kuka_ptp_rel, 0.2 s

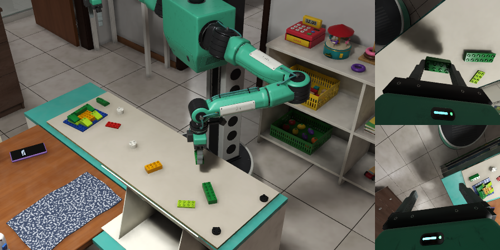R joints 110 77 -83 125 -70 109 -128, 404 -372 325, -1 0 -100, 0 100 0, 110. L joints 107 101 -116 121 82 -84 -5, 366 533 90, 0 0 -100, 44 90 0, 63. Torso joints 570. Base. Camera 1081 1679 1224, -40 -70 -59, -86 51 -1

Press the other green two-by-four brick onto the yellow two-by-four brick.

R: PTP_REL {A1 0.06, A2 -0.04, A3 0.04, A4 -0.05, A5 0.07, A6 0.08, A7 0.02}
L: PTP_REL {A1 -0.62, A2 -7.39, A3 -1.13, A4 2.26, A5 0.54, A6 1.83, A7 5.46}
L: GRIP(52.9)
